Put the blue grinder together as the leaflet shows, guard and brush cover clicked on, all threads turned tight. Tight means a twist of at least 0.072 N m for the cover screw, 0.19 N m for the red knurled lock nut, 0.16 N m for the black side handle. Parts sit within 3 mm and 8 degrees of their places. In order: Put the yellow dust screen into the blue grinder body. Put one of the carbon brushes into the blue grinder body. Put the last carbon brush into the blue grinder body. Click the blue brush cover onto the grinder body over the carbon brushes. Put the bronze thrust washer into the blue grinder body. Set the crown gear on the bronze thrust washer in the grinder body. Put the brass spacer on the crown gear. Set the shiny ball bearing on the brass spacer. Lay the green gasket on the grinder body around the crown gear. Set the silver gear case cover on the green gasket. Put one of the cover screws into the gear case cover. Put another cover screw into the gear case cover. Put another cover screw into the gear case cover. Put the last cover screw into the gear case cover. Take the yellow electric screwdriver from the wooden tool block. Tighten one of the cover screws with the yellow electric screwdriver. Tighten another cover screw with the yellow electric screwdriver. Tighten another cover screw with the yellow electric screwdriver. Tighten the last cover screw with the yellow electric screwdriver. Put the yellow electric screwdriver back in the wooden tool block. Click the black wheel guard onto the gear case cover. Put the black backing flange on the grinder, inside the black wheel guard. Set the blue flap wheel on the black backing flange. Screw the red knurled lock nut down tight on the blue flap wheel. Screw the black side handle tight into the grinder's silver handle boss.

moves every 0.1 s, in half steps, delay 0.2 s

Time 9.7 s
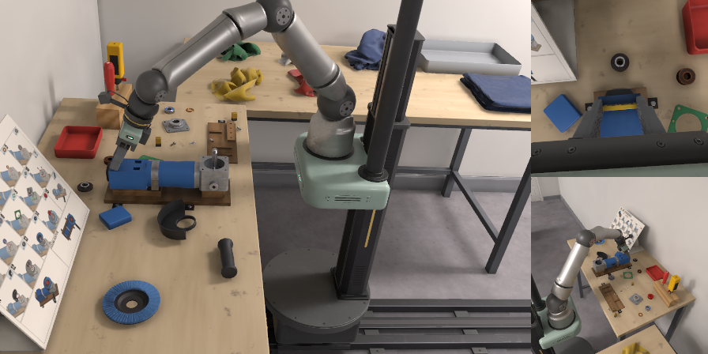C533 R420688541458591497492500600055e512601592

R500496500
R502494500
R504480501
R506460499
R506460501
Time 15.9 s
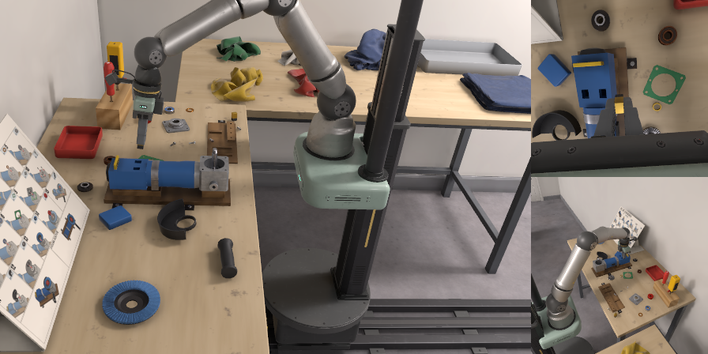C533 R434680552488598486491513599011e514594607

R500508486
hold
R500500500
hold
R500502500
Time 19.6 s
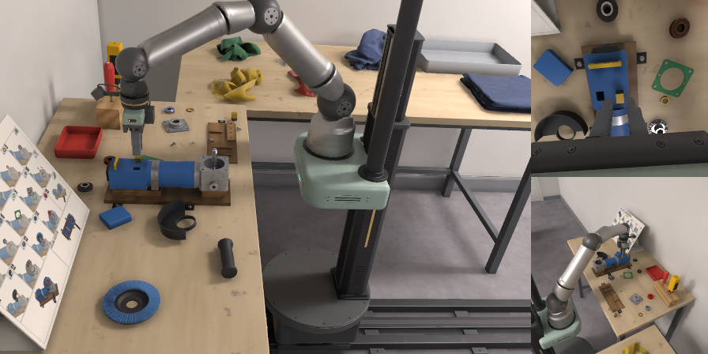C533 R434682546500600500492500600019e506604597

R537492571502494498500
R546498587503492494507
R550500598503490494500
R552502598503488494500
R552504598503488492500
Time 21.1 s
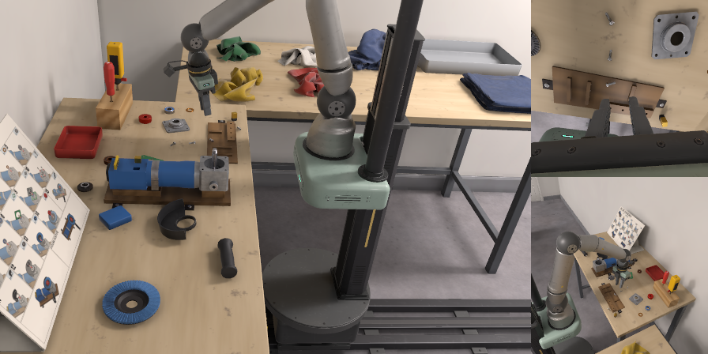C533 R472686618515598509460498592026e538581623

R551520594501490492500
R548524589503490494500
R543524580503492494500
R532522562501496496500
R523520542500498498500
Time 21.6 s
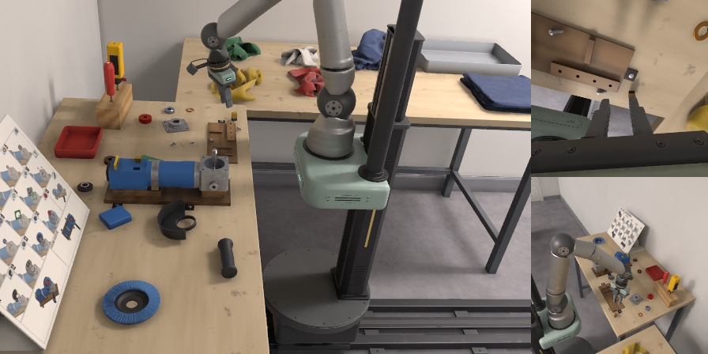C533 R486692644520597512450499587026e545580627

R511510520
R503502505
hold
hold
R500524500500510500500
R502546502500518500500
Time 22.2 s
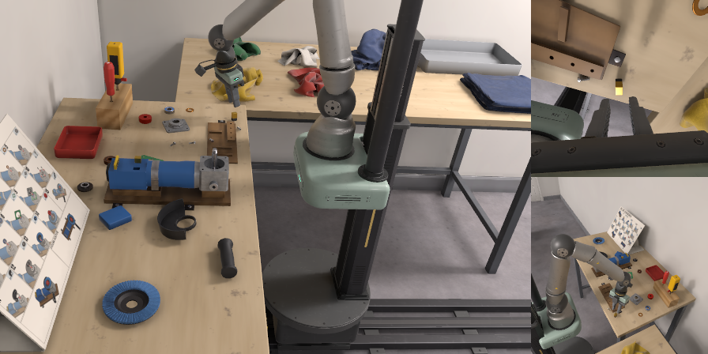C533 R490695652521597513449500586026e545580629

R502542502500512500500
R504524501
R502518500
R502516500
R502510500
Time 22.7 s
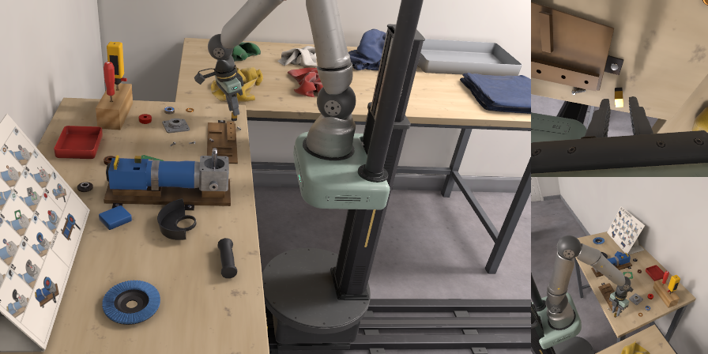C533 R490703652522597511457500590026e539581631

hold
hold
R500500500500500500482
hold
hold
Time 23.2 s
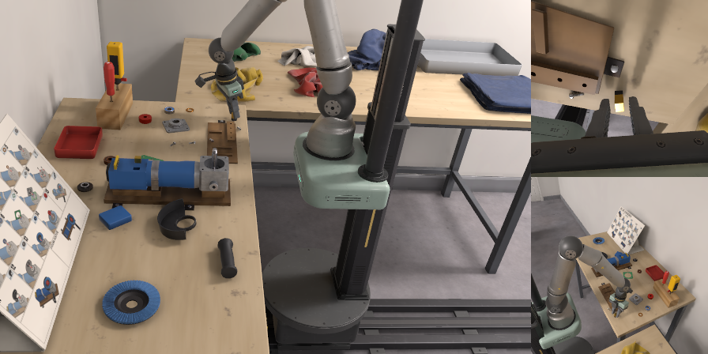C533 R491706652522597511457500590026e537582632

hold
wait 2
R498490500500500500490
R495478495
R485470471500502500500
R471466444
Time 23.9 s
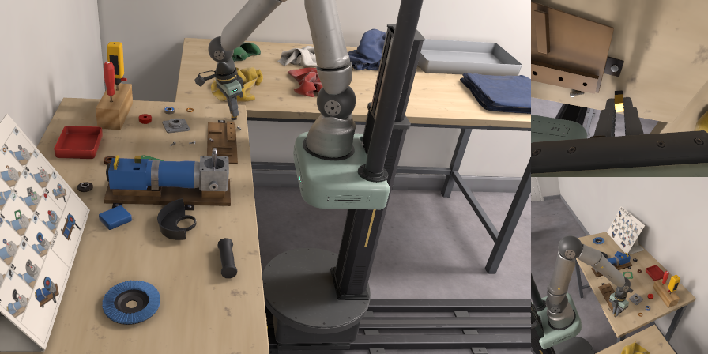C533 R490704652522597511457500590011e538582632

R460464424502504502500
R458466414504506503500
R456468410501508504500
R454470409501510504500
R454470409501510504500
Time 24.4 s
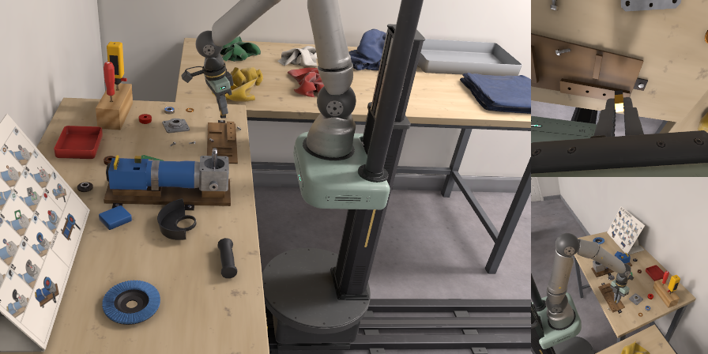C533 R481695634521597512460497592011e540581627

R455472407503510505500
R455474407503510505500
R455476407501510504500
R455476407501510506500e466516482
R455476407503510507500e463518480
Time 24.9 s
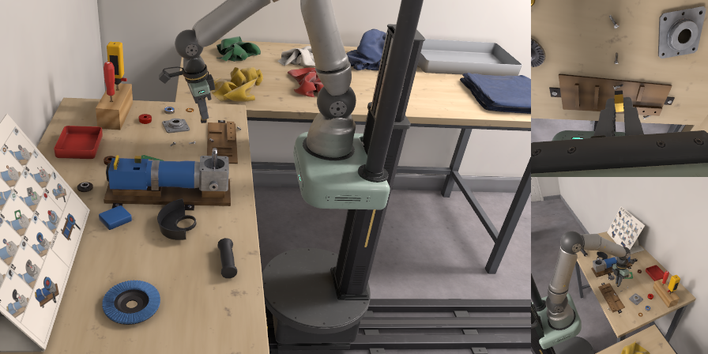C533 R468687608518598513469493595011e534583621

R455478407503510505500
R455480407501510504500
R455482407501510506500
R453482405503510507500
R453486405503510507500
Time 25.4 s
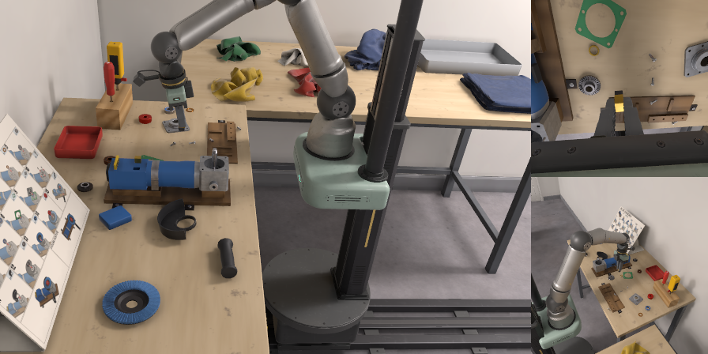C533 R456680581515598513480490597011e523588614

R453488405501510506500
R455490405501510504500
R455494405501508504500
R456502410499506504500
R459508418499506504500
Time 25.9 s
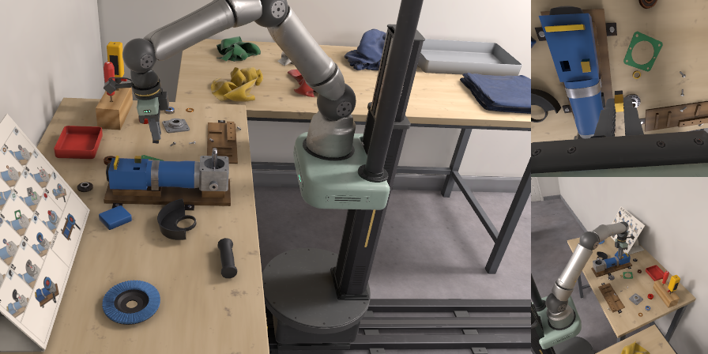C533 R443676555511598515490486599011e509600600

R469516442
R484520465
R494512487
R499504496
hold
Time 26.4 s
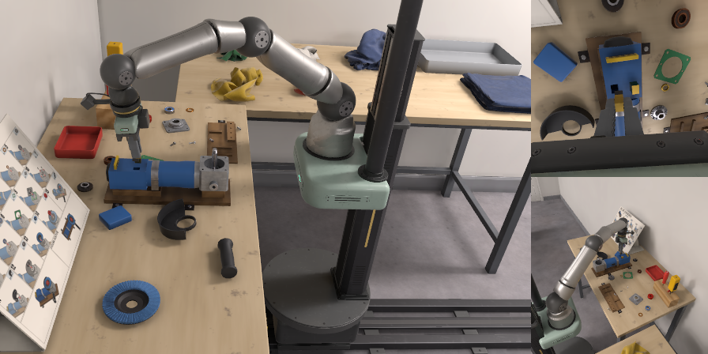C533 R435680538510598515493486599011e500616586

hold
R500498500500486500500
R498496500498470502500
R498494500495454505500
R498494502497442508500
R498494502499436506500
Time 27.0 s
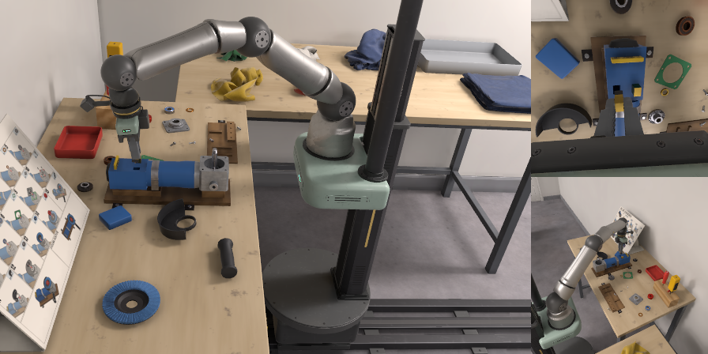C533 R435680538508599515482487598011e500615586

R498496500499436506500
R498496500501436506500
R498494500503436507500
R498496500505436507500
R500496500507436507500
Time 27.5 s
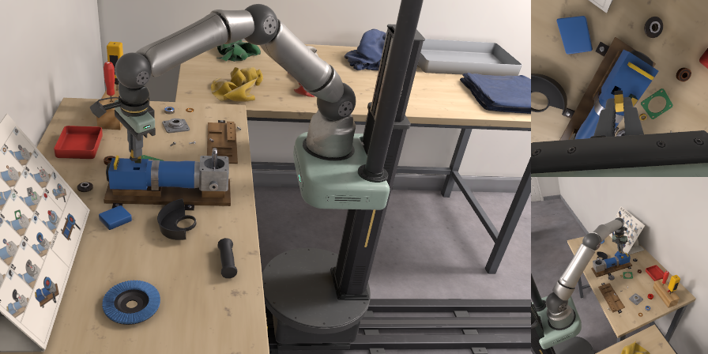C533 R434678538493599513431486571011e504608590

R502498500509436508500e509482522
R500500500511436508500
R500498500513438508500
R500500498515438507500
R500500500517438507500
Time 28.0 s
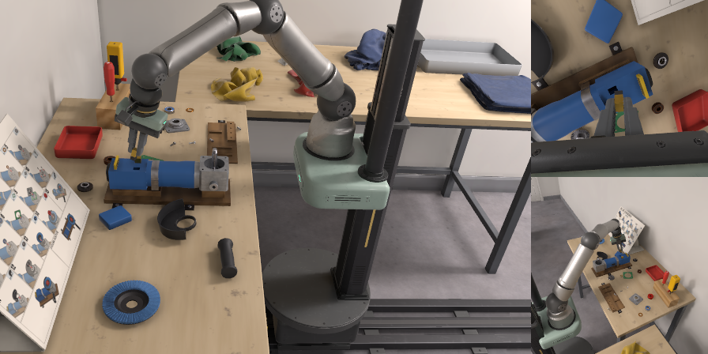C533 R434678538478597512404476515011e507603596

R500502500517440507500
R500500500519440509500
R500500500521440510500
R500502500523440508500
R498502500525442508500
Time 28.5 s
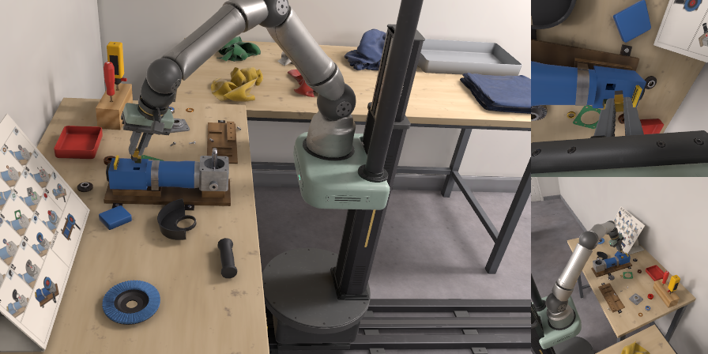C533 R434678538464593510415472455011e511599599

R498502500527442509500
R500502500529442509500
R498504500529444509500
R498502500531446511500
R498502500531448511500
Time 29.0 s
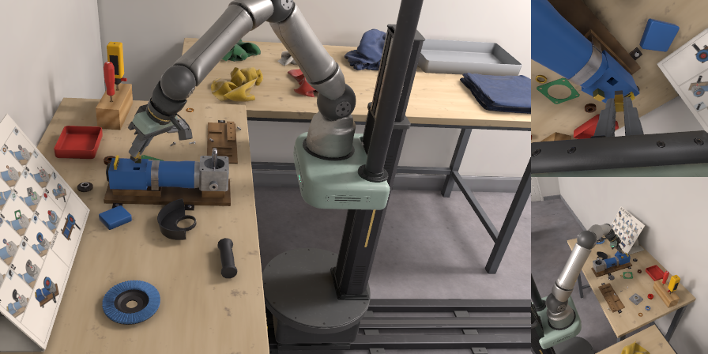C533 R434678538451587509457485411011e513597601

R500502500531454509500
R500504500525464506500
R500504498515476505500
R500502500508488501500
hold
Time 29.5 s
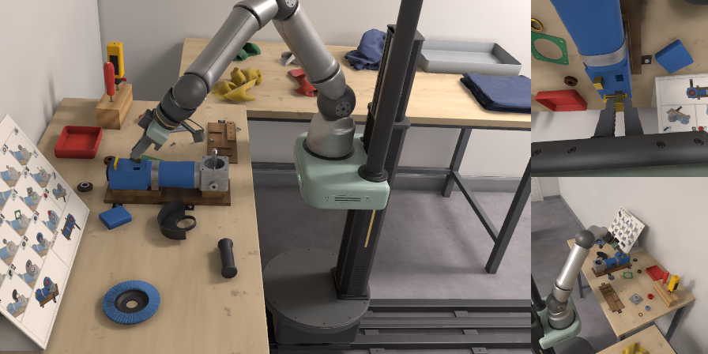C533 R433679538440580507502510401011e515595602

R500500500500500500500
hold
R500502500
R498514500e490506500
R498526500500500502500e486510498
R498524502
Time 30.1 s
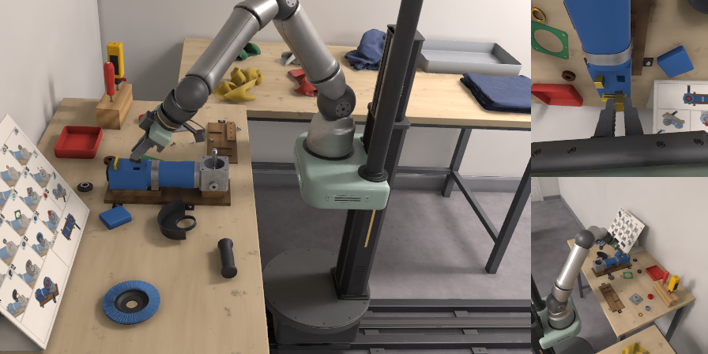C533 R433680538439579507507514401011e515595602

R500516500
R503508496
R507504495498500498500
R505502497493500491500
R500502500487500484500
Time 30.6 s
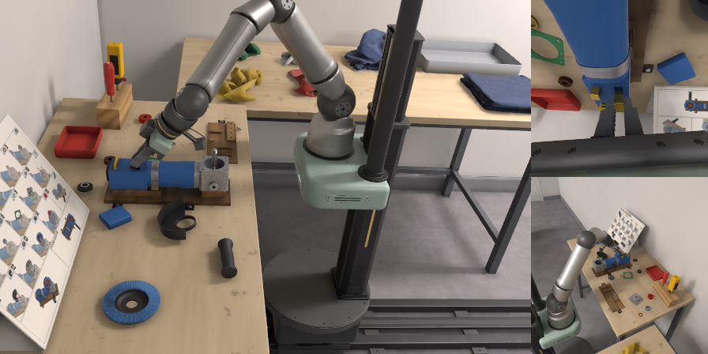C533 R433685537439579506507514401011e513597601

R496502499483500481500
R496502499485500483500
R496506499490500488500
R498508500
R498516500
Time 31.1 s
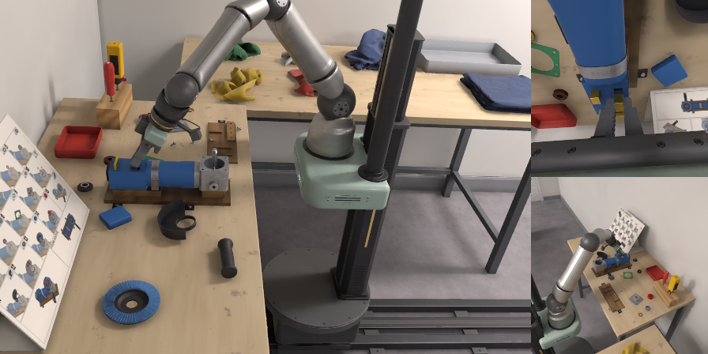C533 R433685538451587497508501400011e510597607

R498522500
R496524499
hold
hold
R498508500
R500492500503500496500
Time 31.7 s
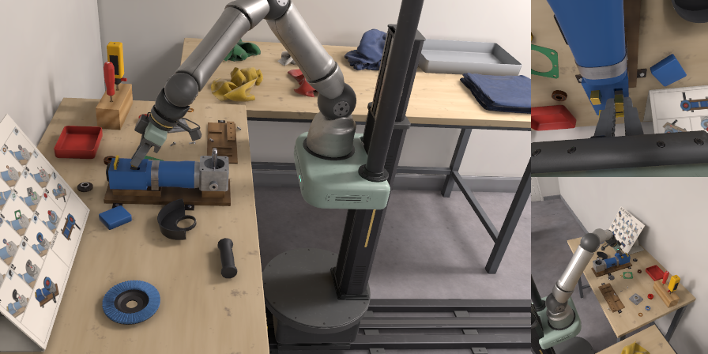C533 R433685538450587496508500400011e510597607

R498482500510500491500
R498478500514500486500
R496480499519500485500
R498482500519500485500
R500488500512500490500
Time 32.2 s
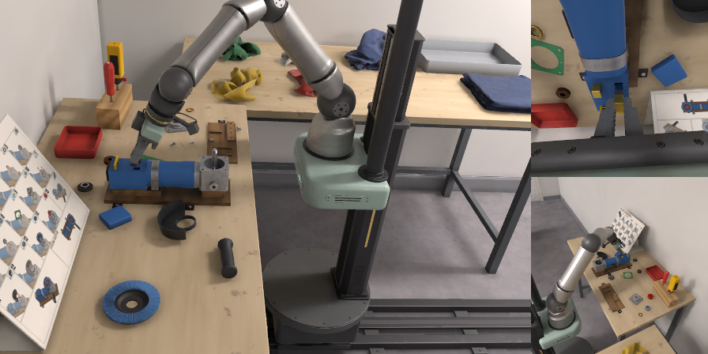C533 R433682538456590501508505400011e508599606

hold
R500500500
hold
hold
hold
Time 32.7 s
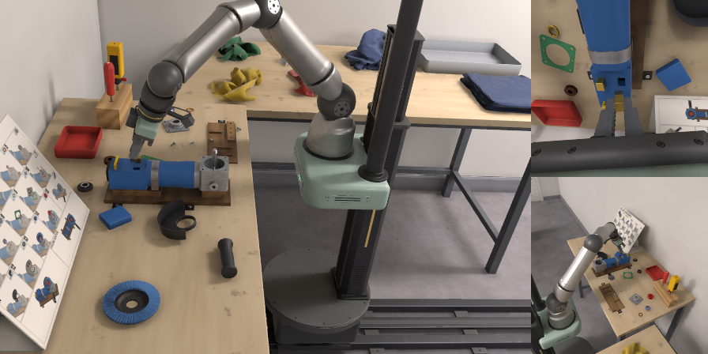C533 R432679538463592510509514401011e505602603

R500514500
R502526500
R502526500
R500516500500500502500
R496508497
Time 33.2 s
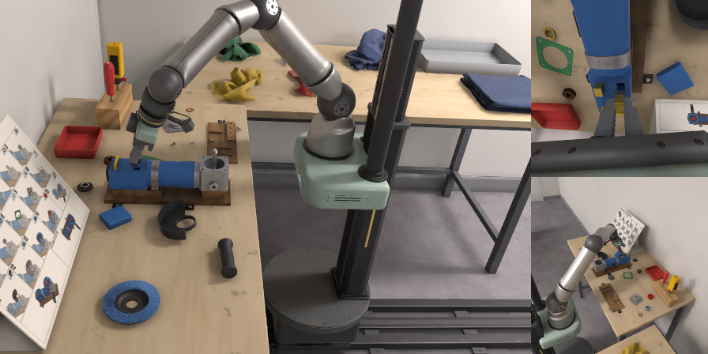C533 R433683538463592510509514401011e504603603

R493504493
R495502495493500507500
R500502500484500513500
R502502500479500517500
R502502500481500515500
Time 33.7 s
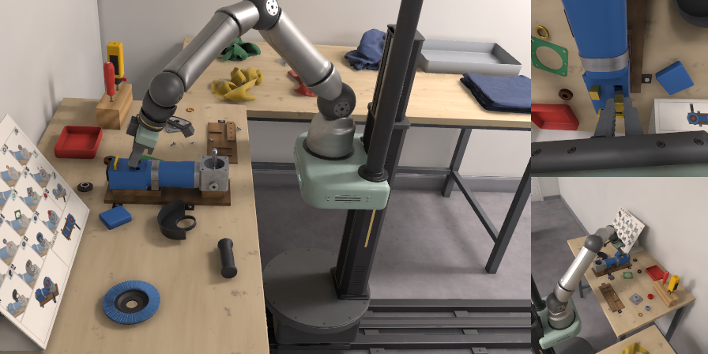C533 R432685537459591506508511401011e504603603

R504506501488500508500
R504510501
R504516501
R504524501
hold
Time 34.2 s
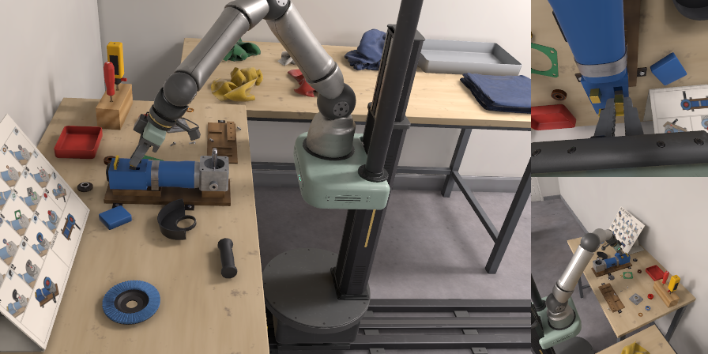C533 R432685538450587496508500400011e510597607

hold
R502508500501500494500
R502494500503500496500
R500482500507500505500
R500474500514500514500
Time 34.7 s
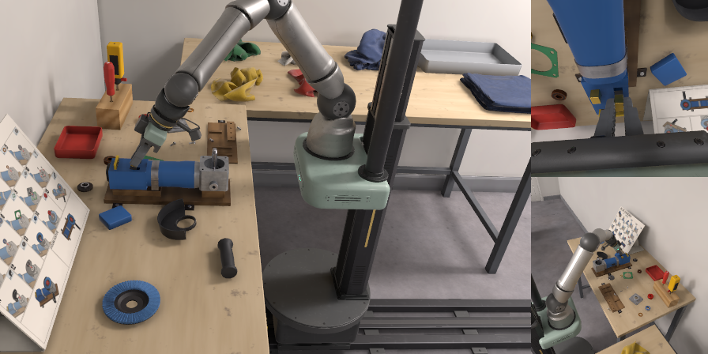C533 R433685538450587496508500400011e510597607

R502476500517500519500
R502480498515500519500
R502488498510500512500
R500496500
hold
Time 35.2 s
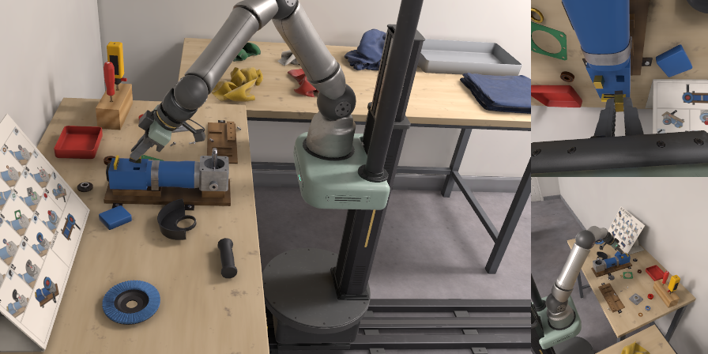C533 R433679537439579506507513401011e515595603

hold
R500516500
R500528500
R500526500
R502518500
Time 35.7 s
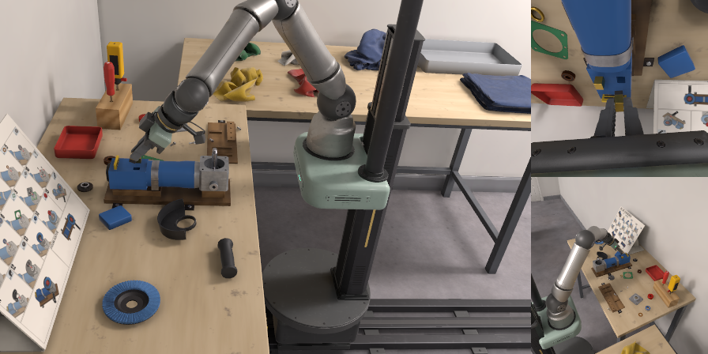C533 R433681538438579507507514401011e515595602

R505510497
R507504493498500498500
R502502498493502491500
R498502500487500484500
R498502502483500481500
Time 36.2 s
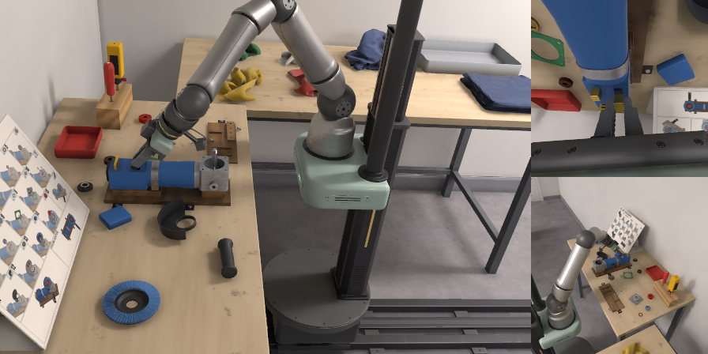C533 R434685537440579506507513401011e514596600

R498502502485500481500
R496504501490500488500
R496508501
R498514500
R496522501
